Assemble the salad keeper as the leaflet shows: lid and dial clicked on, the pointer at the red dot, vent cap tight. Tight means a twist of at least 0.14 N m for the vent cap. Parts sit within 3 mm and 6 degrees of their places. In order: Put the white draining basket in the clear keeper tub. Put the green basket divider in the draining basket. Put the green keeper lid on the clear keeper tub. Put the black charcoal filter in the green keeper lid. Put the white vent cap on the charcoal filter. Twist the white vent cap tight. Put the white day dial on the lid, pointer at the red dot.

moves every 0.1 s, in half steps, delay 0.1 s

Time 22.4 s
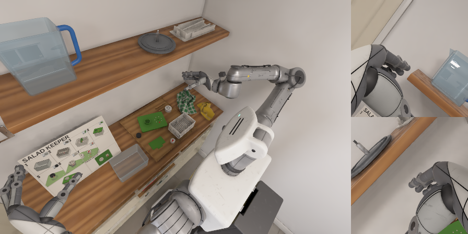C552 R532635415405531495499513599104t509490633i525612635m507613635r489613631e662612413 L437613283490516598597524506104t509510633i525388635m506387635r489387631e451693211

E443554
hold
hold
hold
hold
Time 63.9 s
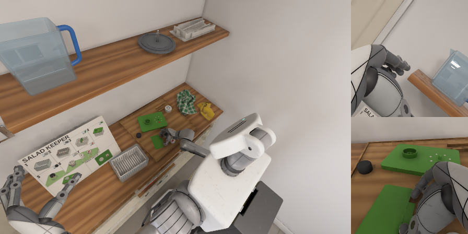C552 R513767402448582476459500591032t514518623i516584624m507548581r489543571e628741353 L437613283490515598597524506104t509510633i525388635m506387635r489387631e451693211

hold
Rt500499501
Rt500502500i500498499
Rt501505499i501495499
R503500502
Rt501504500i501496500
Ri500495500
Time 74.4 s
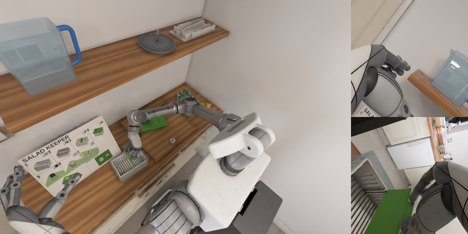C552 R466731352454579460562496422022t515523623i517575624m507549568r489546561e552688420 L437613283490515598597524506104t509510633i525388635m506387635r489387631e451693211

R503518500t501513497
R503532500499500502500t501513497
R503544500t501513497
R504550501t501513497
R504546501t501513497e495518486
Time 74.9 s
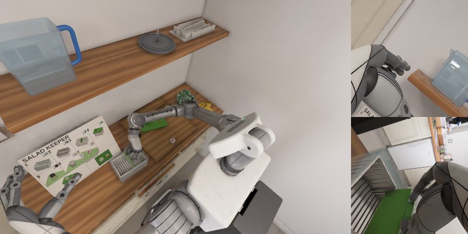C552 R466740352454579458563495422022t515523623i517575624m507549568r489546561e552692418 L437613283490515598597524506104t509510633i525388635m506387635r489387631e451693211

R503536500500498500500t501513497e493508489
R504526498500496500500t501513497
R503520500t501513497
R503514500502498501500t501513497
Rt501513497
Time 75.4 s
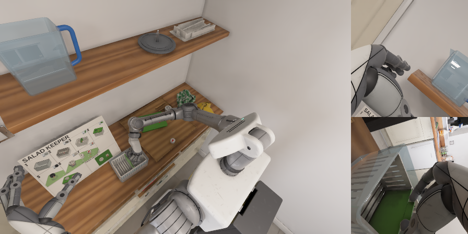C552 R466749352455579457564495423022t515523623i517575624m507549568r489546561e552695415 L437613283490515598597524506104t509510633i525388635m506387635r489387631e451693211

R506500499t501513497
Rt501513497
R503500500t501513497
Rt501513497
Rt500507499i501493498
R503502500t500499500i500499500
Ri500501500
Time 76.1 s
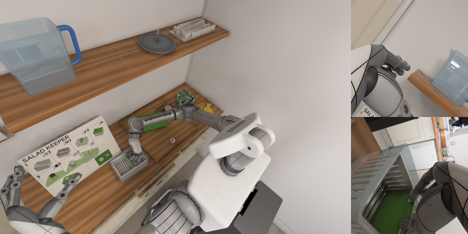C552 R466749352455579458564496424022t515523623i517575624m507549568r489546561e552696415 L437613283490515598597524506104t509510633i525388635m506387635r489387631e451693211

Rt500499500
R502486501t500498500i500502500
R503462500t499496500i499506500m500499505r500498504
R504448501498502499500t499494502i499508501m500498508r500499506
R505448504500506497500t499496502m500498508r500499506
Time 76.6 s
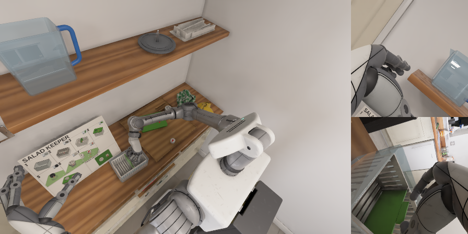C552 R466745351455579458564496424027t515520623i517579624m507548571r489545563e552694416 L437613283490515598597524506104t509510633i525388635m506387635r489387631e451693211

R509458512500514497500t500499501m500500506r500499506
R511468521499524494500m500500504r500498505
R517478531499532492500
R517484536499536492500m500500502e547492531
R519486540498536493500e551492532
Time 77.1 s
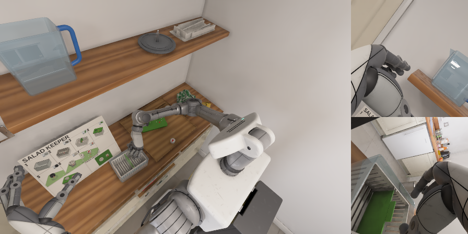C552 R467736356452581466550493414031t514518624i516584625m507547579r489543571e558691422 L437613283490515598597524506104t509510633i525388635m506387635r489387631e451693211

R520486543498536493500
R520488546498536493500
R522490547496536495500
R522494547495536494500
R522494550495536494500
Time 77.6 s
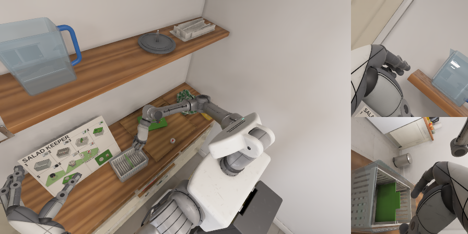C552 R472733370449584483514488402031t514518624i516584625m507547580r489543571e573689430 L437613283490515598597524506104t509510633i525388635m506387635r489387631e451693211

R522494550496536495500
R522494550496536495500
R521496552494536495500
R521496552494536495500
R522498553494536495500
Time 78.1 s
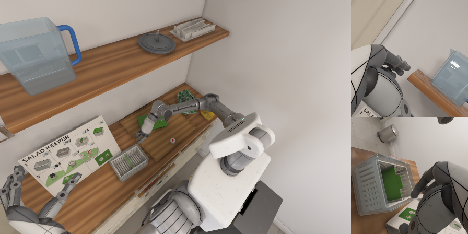C552 R477732385451587496479484404031t514518624i516584625m507547580r489543571e588689434 L437613283490515598597524506104t509510633i525388635m506387635r489387631e451693211

R521500554494536498500
R521500554494536498500
R522500553494536498500
R522502553494536498500
R522502553493536499500
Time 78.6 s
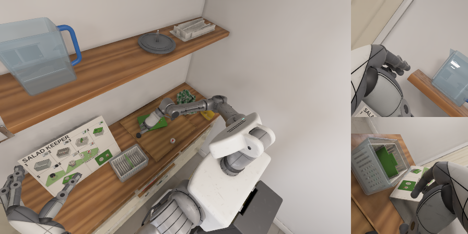C552 R482732398454589506450480416031t514518624i516584625m507547580r489543571e602690434 L437613283490515598597524506104t509510633i525388635m506387635r489387631e451693211

R521502554493536499500
R521504554493536499500
R521506554493536499500
R521508552493536499500
R521508552494538501500
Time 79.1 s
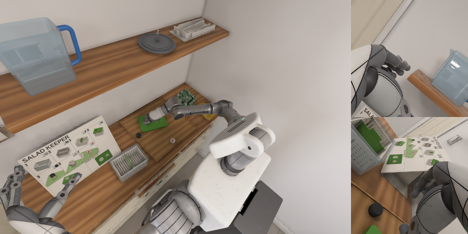C552 R488734415459590514423475442031t514518624i516584625m507547580r489543571e613696430 L437613283490515598597524506104t509510633i525388635m506387635r489387631e451693211

R519510550494538501500
R519512548493536502500
R519512548493536502500
R517514546495536504500
R515518542495536504500
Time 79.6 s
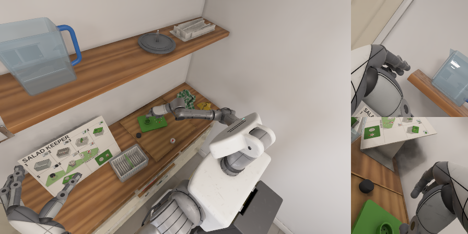C552 R493737429465591520408470473031t514518624i516584625m507547580r489543571e620706421 L437613283490515598597524506104t509510633i525388635m506387635r489387631e451693211

R513518533496530502500
R510514520499522502500
R507510511499514502500
hold
R503500500502502501500
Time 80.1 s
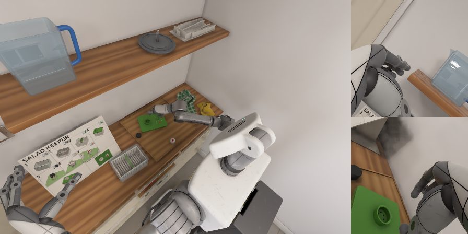C552 R495741435467591524405468493031t514518624i516584625m507547580r489543571e621716412 L437613283490515598597524506104t509510633i525388635m506387635r489387631e451693211

R501500498
hold
hold
Rt500499500i500501501
Rt499495505i501508507m499501512
Rt497485510i503518511m498511534
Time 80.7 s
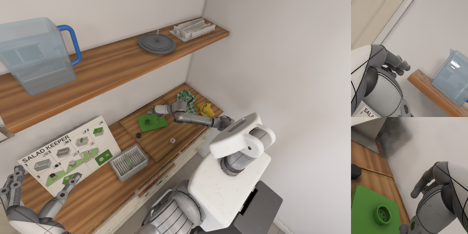C552 R495741435467591525406468494032t514517624i516585626m507547581r489543571e621717411 L437613283490515598597524506104t509510633i525388635m506387635r489387631e451693211

Rt496479509i507523508m499541550
Rt496479504i507514503m500556541
Ri506505500m502547519
Ri503504499m502530503
Rt500497499
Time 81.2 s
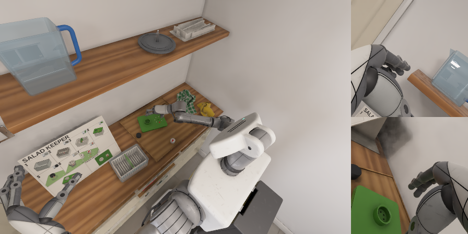C552 R495741435467591525406468494095t509493634i524608636m506599636r489543571e620717411 L437613283490515598597524506104t509510633i525388635m506387635r489387631e451693211

Rm500507500
hold
R497500500498500496500t501506501i500494501m500495500
R486502505495500491500t501509501i500491501m500491500
R475508506488500486500t502512501i500489500m500489500
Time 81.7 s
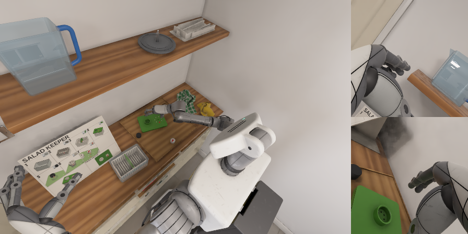C552 R494741435469592524405470494099t509493634i525608635m507609635r489543571e620717412 L437612283490515598597524506104t509510633i525388635m506387635r489387631e451693211

R467518510483500479500t502511500i501489500m500489500
R464526510481500475500t502510500i501490500m500489500
R464534510480500474500t500502500i500499500m500498500
R469540507481500475500t500508500i499496500m500496500r500501499
R478542506483500477500t500502500i500498500r500500501
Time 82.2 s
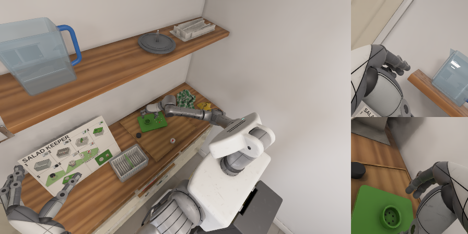C552 R486748437487599510401487497072t511507634i526595636m507595635r489543571e604710420 L437613283490516598597524506104t509510633i525388635m506387635r489387631e451693211

R486542505488500483500t500503500i500498500m500497500r500500501
R496538502493500492500t500509500i500495500m500494500r500500498
R502534501497500498500t500501500i500499500m500499500r499500500
R504530501t500498500r500500501
R503522500
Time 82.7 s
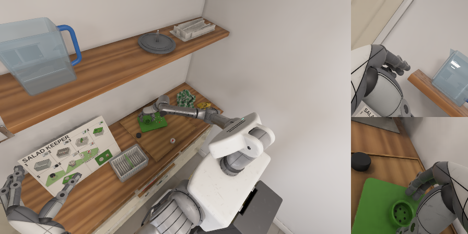C552 R483760438500600500400500498061t513514634i525591636m507591635r489543570e594709421 L437613283490515598597524506104t509510633i525388635m506387635r489387631e451693211

hold
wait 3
Rt500503500i500497500m500497500
Rt501506500i500494500m500493500
Rt502509500i500490500m500490500
Rt502511500i500489500m500488500
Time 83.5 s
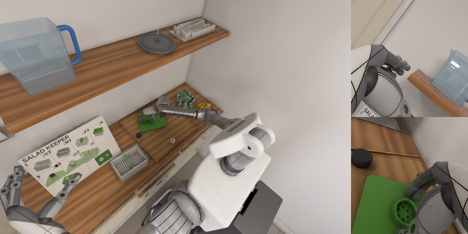C552 R483762438500600500400500498061t512512634i526589636m507589635r489543572e594710420 L437613283490515598597524506104t509510633i525388635m506387635r489387631e451693211

Rt502510500i500488500m500489500
Rt501506500i500488500m500489500
Rt500497500i500488500m500494500
Rt501511498i499495499m500496498r500500498
Rt502527493i498492497m500492496r500500497
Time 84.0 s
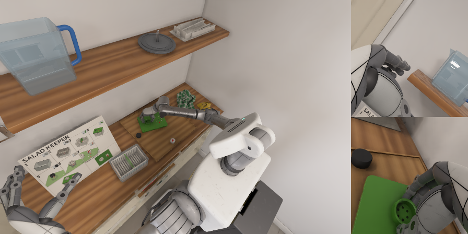C552 R483762438500600500400500498040t513520635i526577636m507576636r489543572e594710420 L437613283490515598597524506104t509510633i525388635m506387635r489387631e451693211

Rt504539488i498489495m499489494r500500497
R503500500t504536489i498487496m499487495r500500497
Rt503535489i498482495m499483494r500500497
Rt503534489r500500497
Rt503534489r500500497
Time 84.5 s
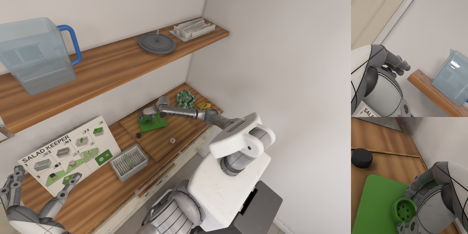C552 R483762438500600500400500498037t514523634i525577635m506576635r489543567e594710420 L437613283490515598597524506104t509510633i525388635m506387635r489387631e451693211

Rt503534489r500500497
R503488500t503534489r500501497
R503466500t503534489r500501497
R501444493t503534489
R498430480500498500500t503534489r500501498
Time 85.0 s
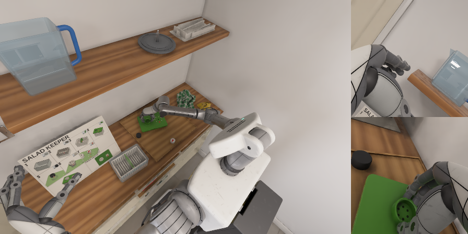C552 R483759438500600500400500498037t514522634i526577635m506575635r489544563e594709421 L437613283490515598597524506104t509510633i525388635m506387635r489387631e451693211

R491426463500494500500t503534489
R484428439500492500500t503534489r499502499
R480436418498492499500t503534489
R477446409498492499500t503534489
R476458403500492500500t502534489
